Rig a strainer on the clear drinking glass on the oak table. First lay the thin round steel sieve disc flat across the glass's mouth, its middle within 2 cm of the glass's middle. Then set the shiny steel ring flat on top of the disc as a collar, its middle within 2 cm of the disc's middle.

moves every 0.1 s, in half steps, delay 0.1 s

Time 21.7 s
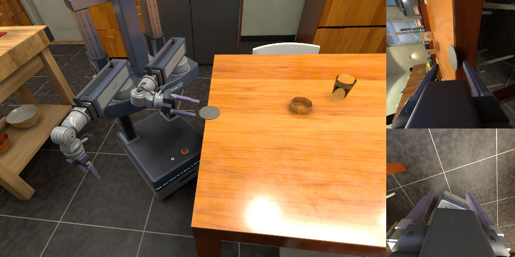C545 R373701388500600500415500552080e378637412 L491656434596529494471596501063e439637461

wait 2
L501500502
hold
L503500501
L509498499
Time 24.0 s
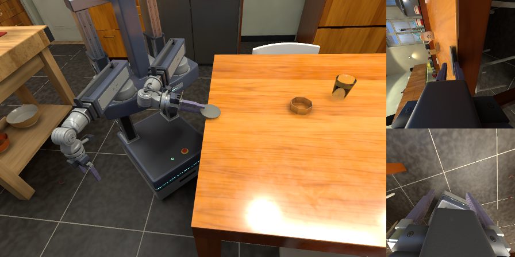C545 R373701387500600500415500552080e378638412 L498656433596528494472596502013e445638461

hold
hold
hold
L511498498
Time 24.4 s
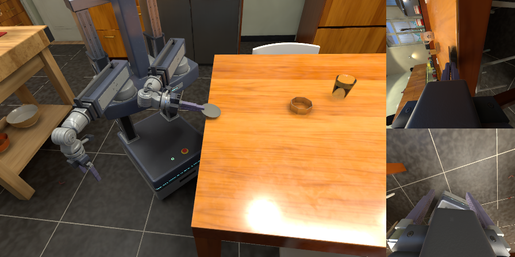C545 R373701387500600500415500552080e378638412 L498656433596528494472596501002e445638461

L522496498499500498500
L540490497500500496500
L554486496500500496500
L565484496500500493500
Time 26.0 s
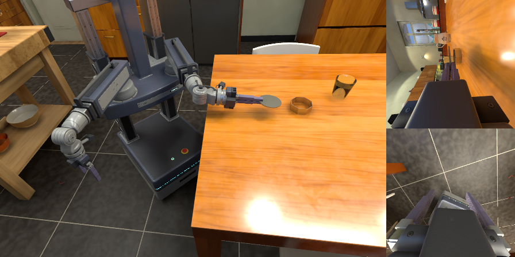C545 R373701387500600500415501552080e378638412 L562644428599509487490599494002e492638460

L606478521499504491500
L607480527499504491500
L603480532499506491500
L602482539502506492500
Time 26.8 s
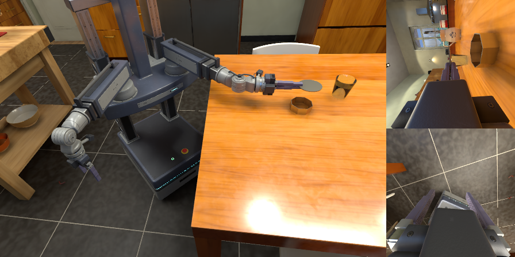C545 R373701387500600500415500552080e378638412 L603638442598499481501600496002e525638472

L580490557504504495500
L559494544505502497500
L537496531503502498500
L519498517
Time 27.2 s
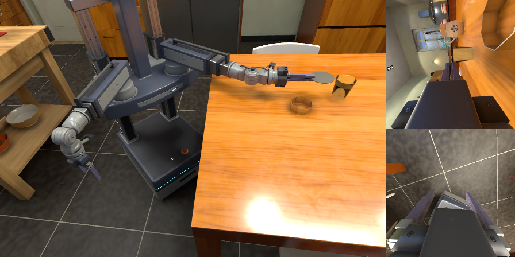C545 R373701387500600500415500552080e378638412 L615637450598497479503600499002e534638479

L507498508
hold
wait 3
L499498498
hold
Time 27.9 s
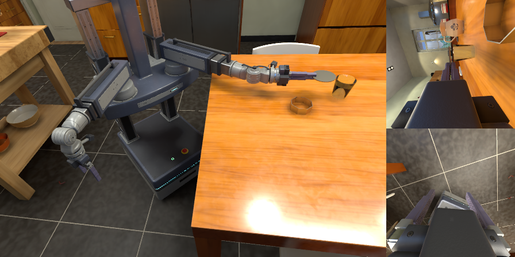C545 R373701387500600500415500552080e378638412 L617637452598497479503600499002e536638481

hold
hold
L511496498
L521496497499500498500
L538494494
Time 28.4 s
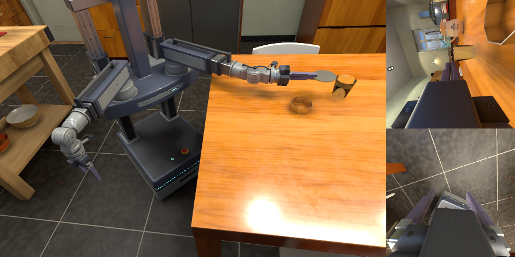C545 R373701387500600500415500552080e378638412 L617636451598497479503600499002e536638480

L550494491501500497500
L558496489
L558500489500500500500
L550504491499500503500
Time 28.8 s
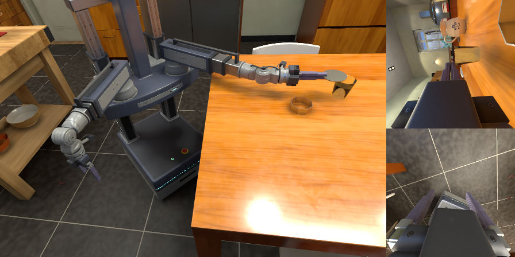C545 R373701387500600500415500552080e378638412 L629636449598496479504600499002e548638477

L543506493
L529508494500500504500
L517510497501500506500
L508510498
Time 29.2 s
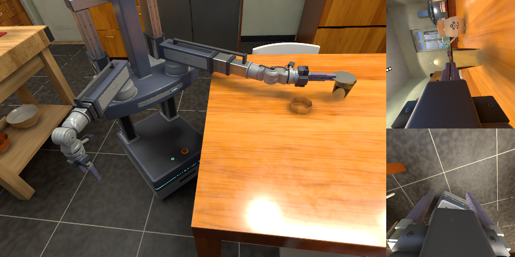C545 R373701387500600500415500552080e378638412 L635638448598499479501600499002e554638476

L504506500502500503500
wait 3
L500500500500500500525
hold
hold
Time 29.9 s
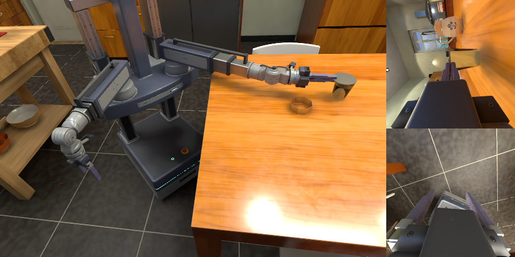C545 R373701387500600500415500552080e378638412 L636638448598500479500600500002e554638475

hold
hold
hold
hold
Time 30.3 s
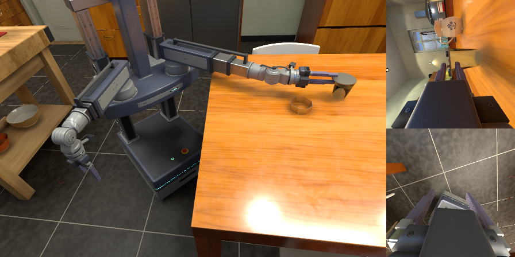C545 R373701387500600500415500552080e378638412 L636639448598500479500600500027e554638475

hold
L494498501
L486498504
L473498505
L458500508
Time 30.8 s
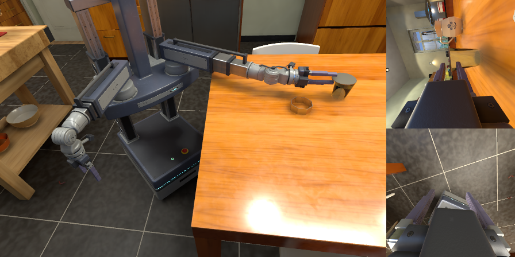C545 R373701387500600500415500552080e378638412 L635639448598500479500600500027e553638476

L455500510
L464500510
L478498506
hold
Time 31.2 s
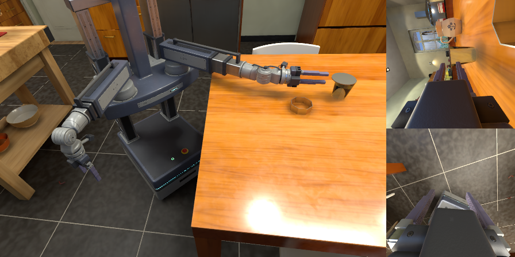C545 R373701387500600500415500552080e378638412 L627639450598500479500600500027e546638478

hold
hold
hold
R500492500e500494500 L500492500e499494498
R500480500e500482500 L500480500e499482498
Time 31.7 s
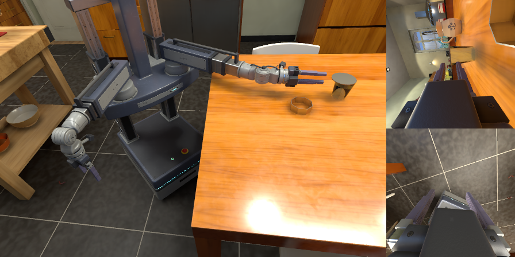C545 R373701387500600500415500552080e378638412 L626638450598500479500600500027e545638478

R500464500e500466500 L500466500e499466498
R500450500e500456500 L500452500e499456498
R500440500e500452500 L500440500e499452498
R500438500e500452500 L500438500e500452500
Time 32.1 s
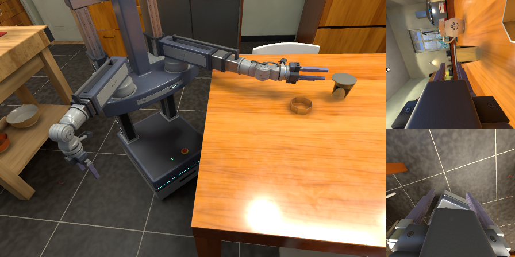C545 R373695387500600500415500552080e378633412 L626633450598500479500600500027e544633478

R500438500e501452502 L500442500e500452500
R500436500e501452502 L500444500e500452500
R500438500e501452502 L500446500e500452500
R501438502e501452502 L500446500e500452500
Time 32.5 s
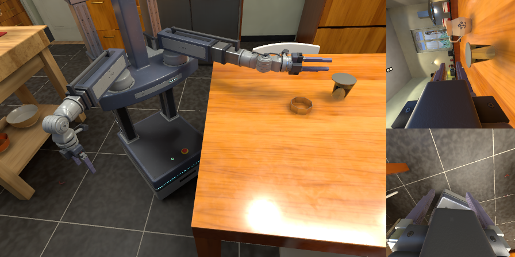C545 R373684387500600500415500552080e378620412 L625620450598499479502600500027e544620478

R501438502e501452502 L500446500e500452500
R500436500e500452500 L500446500e500452500
R500438500e500452500 L500446500e500452500
R500438500e500452500 L500448500e500452500
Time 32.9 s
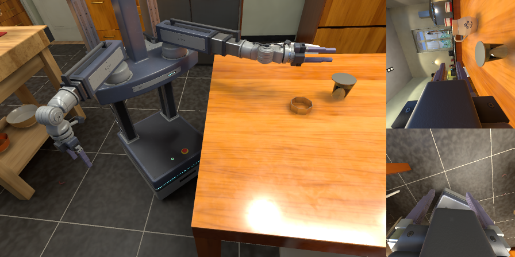C545 R373674387500600500415500552080e378610412 L625611450598499479502600500027e544610478

R500444500e500452500 L501452502e500452500
R500456500e500458500 L501464502e500458500
R500474500e500474500 L500478500e500474500
hold
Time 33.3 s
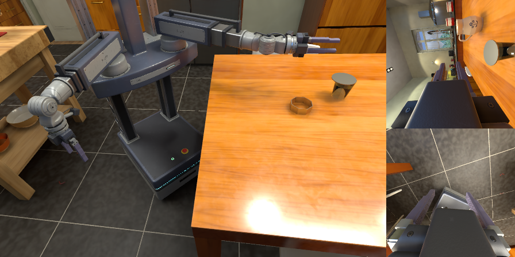C545 R373665388500600500415500552080e378603412 L625603450598500479500600500027e544603478

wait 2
R500498500
hold
L501500502498500501500
L502506503496498505500
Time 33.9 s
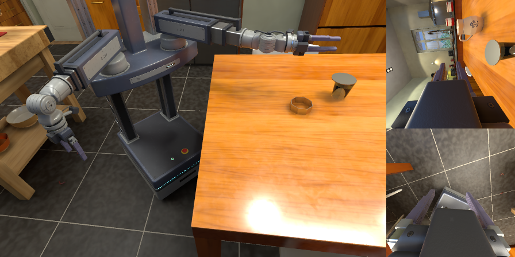C545 R373665388500600500415500552080e378602412 L625602450598500479500600500027e544602478

L502514508492496510500
L503528512484492516500
L501538518478490522500
L500548519477490528500
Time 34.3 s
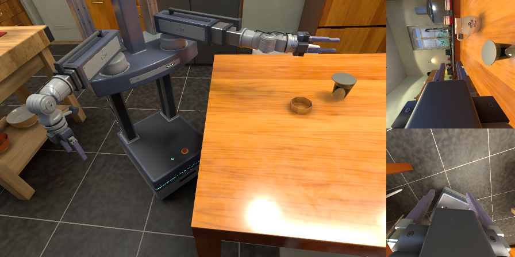C545 R373665387500600500415500552080e378602412 L626605451598505481494600494027e544602478

L497554518476490530500
L494558513477490532500
L490560506477492532500
L485560502476492533500
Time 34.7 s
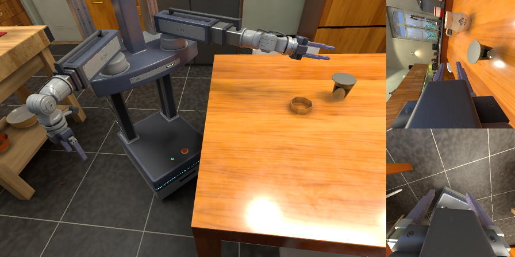C545 R373665387500600500415500552080e378602412 L625617455596523486474593475027e545602478

L480560498477494535500
L477560493478496534500
L474560488478496534500
L469556483478496534500
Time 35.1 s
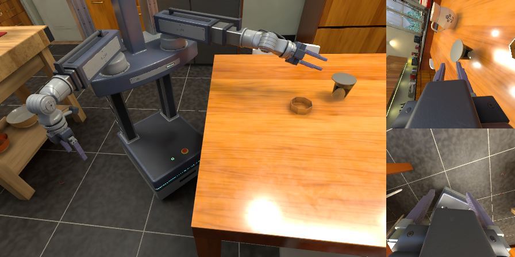C545 R373665387500600500415500552080e378602412 L621628454589542485455580460027e545602479

L466554478477500535500
L461552474477502535500
L459548471479502536500
L455544467478502534500
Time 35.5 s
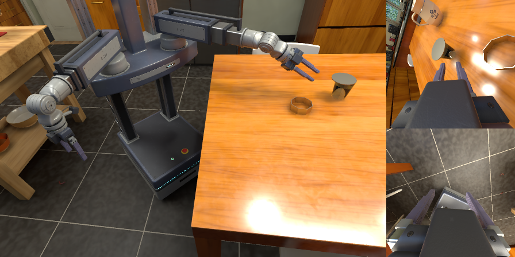C545 R373665388500600500415500552080e378602412 L614639450578559477439561449027e545602479

L452538463477504535500
L450532460477506535500
L449526458477508532500
L446522456477508532500
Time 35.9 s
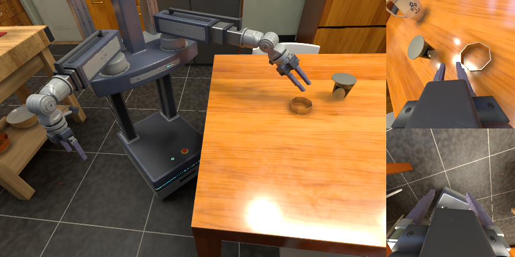C545 R373665387500600500415500552080e378602412 L604646442562571465426536443027e545602479

L445514454477510532500
L446508453476510530500
L451502457477510528500
L462498467483508522500
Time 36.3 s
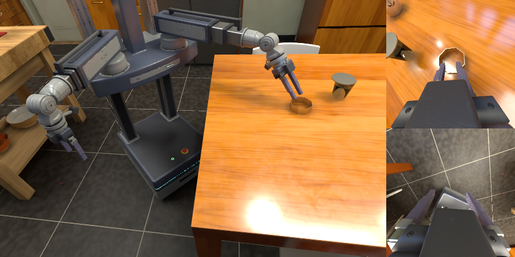C545 R373665387500600500415500552080e378602412 L593649433544575450418511444027e546602479

L476496479488506514500
L489496490
L496498498
hold
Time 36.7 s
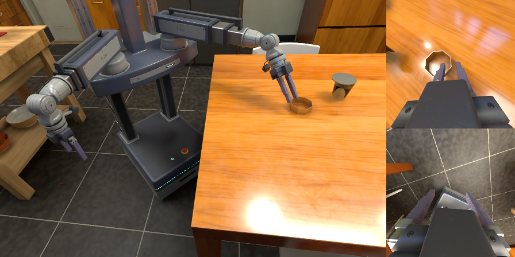C545 R373665387500600500415500552080e378602412 L589649429536574443416500446027e546602479

hold
L502500499
L502506496504500502500
L505514492509500507500
L509524488515500510500
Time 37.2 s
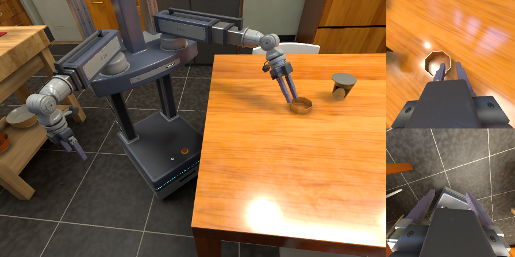C545 R373665388500600500415500552080e378602412 L589649429535576445415500447027e548602477

L513532483523500514500
L512536481525500515500
L511532484525500515500
L507524489520500514500
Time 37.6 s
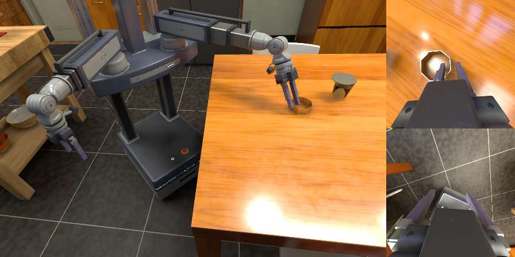C545 R373664387500600500415500552080e378602412 L591655426528585455415500447027e553602469

L503516493513500511500
L501508497508500505500
hold
hold
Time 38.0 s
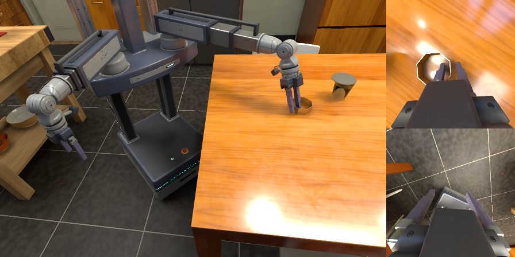C545 R373664387500600500415500552080e378602412 L592659424522591464416499446027e558602462

L501498502500500500473
hold
hold
hold
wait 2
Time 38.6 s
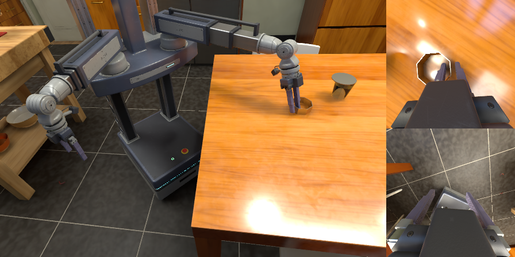C545 R373664387500600500415500552080e378602412 L592659424522591464416500446018e558602462

hold
hold
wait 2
R500494500 L500494500
R500484500e500484500 L500484500e500484500
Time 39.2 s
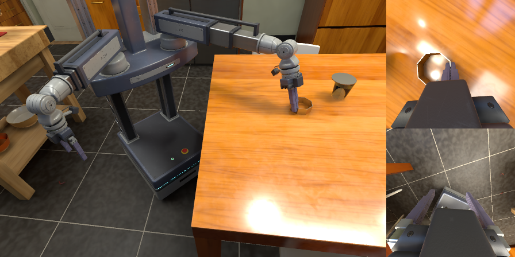C545 R373664387500600500415500552080e378602412 L592659424522591464416500446000e558602462

R500466500e500468500 L500466500e500468500
R501450502e501456502 L500450500e498456504
R501438502e501450502 L500438500e495450508
R500436500e500452500 L500436500e495452508
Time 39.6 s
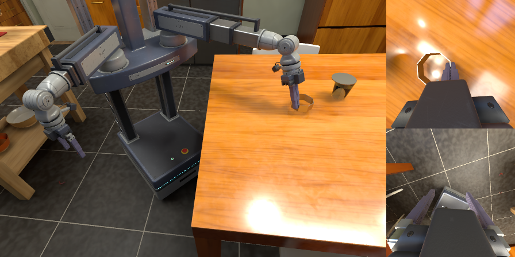C545 R373659387500600500415500552080e378596412 L592653424522591464416500446000e558596462

R500436500e500452500 L500438500e496452505
R500438500e500452500 L500440500e498452504
R500438500e500452500 L500440500e499452503
R500442500e500452500 L500446500e502452499
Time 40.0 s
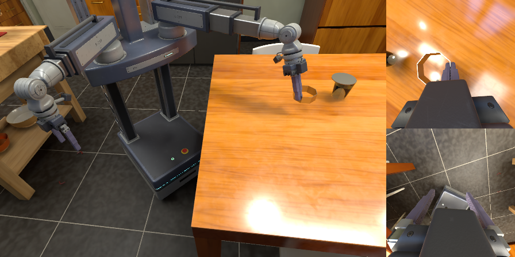C545 R373649388500600500415500552080e378586412 L592643424523590463416500446000e558586463

R500456500e500458500 L500460500e504458495
L500478500
R500492500
hold
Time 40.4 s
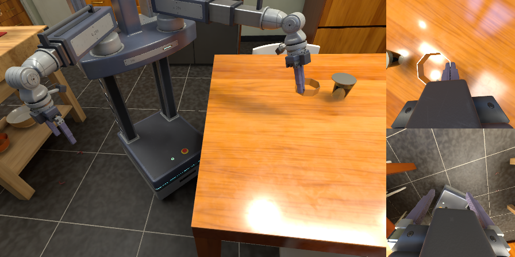C545 R373641387500600500415500552080e378578412 L592635424522591464416500446000e559578462

hold
L506494506495498496500
L512488512491496493500
L523482526488492491500
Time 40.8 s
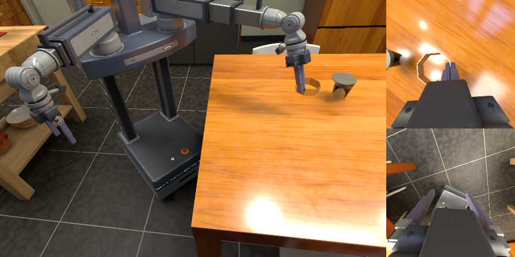C545 R373641387500600500415500552080e378578412 L593634425525589462416500445000e558578464

L536480537485488490500
L551482554488482491500
L561486564493478492500
L565490571496474493500
